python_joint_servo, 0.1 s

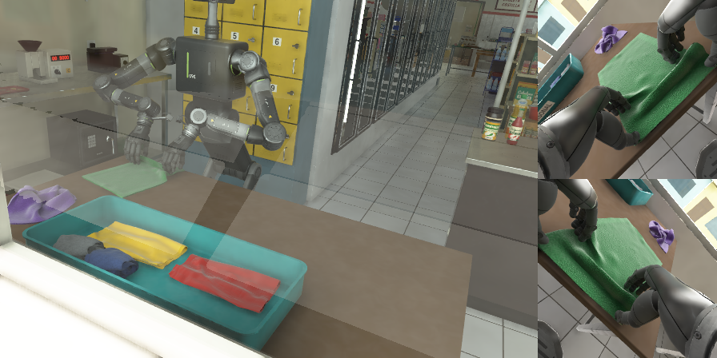R joints 49 38 -86 122 14 -75 74, 370 -70 818, 2 1 -100, 97 25 2, 47, tips 15 16 125, 21 78 125, 5 78 126, -12 78 122, -27 81 109. L joints 24 37 -57 124 10 -78 52, 368 99 821, 2 -1 -100, -97 24 -2, 48, tips 15 -16 124, 21 -78 126, 4 -78 125, -12 -79 121, -28 -81 109. Torso joints 332. Base. Camera 1634 1128 1463, -83 -40 -38, -46 88 9
right.servo_j([0.861, 0.671, -1.508, 2.125, 0.248, -1.307, 1.298])
right.gripper.move(0.047)
right.move_thumb(0.015, 0.016, 0.125)
right.move_index(0.021, 0.078, 0.125)
right.move_middle(0.005, 0.078, 0.126)
right.move_ring(-0.012, 0.078, 0.122)
right.move_little(-0.027, 0.081, 0.109)
left.servo_j([0.418, 0.645, -0.993, 2.168, 0.179, -1.356, 0.908])
left.gripper.move(0.048)
left.move_thumb(0.015, -0.016, 0.124)
left.move_index(0.021, -0.078, 0.126)
left.move_middle(0.004, -0.078, 0.125)
left.move_ring(-0.012, -0.079, 0.121)
left.move_little(-0.028, -0.081, 0.109)
torso.move(0.332)
base.move(0.000, 0.000, 0.000)

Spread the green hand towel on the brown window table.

right.servo_j([0.861, 0.672, -1.508, 2.117, 0.250, -1.300, 1.295])
right.gripper.move(0.069)
right.move_thumb(0.014, 0.001, 0.124)
right.move_index(0.021, 0.089, 0.125)
right.move_middle(0.005, 0.091, 0.125)
right.move_ring(-0.012, 0.089, 0.122)
right.move_little(-0.027, 0.091, 0.109)
left.servo_j([0.418, 0.646, -0.993, 2.167, 0.179, -1.354, 0.908])
left.move_thumb(0.015, -0.015, 0.124)
left.move_index(0.021, -0.079, 0.125)
left.move_middle(0.003, -0.078, 0.126)
left.move_ring(-0.012, -0.078, 0.121)
left.move_little(-0.028, -0.080, 0.109)
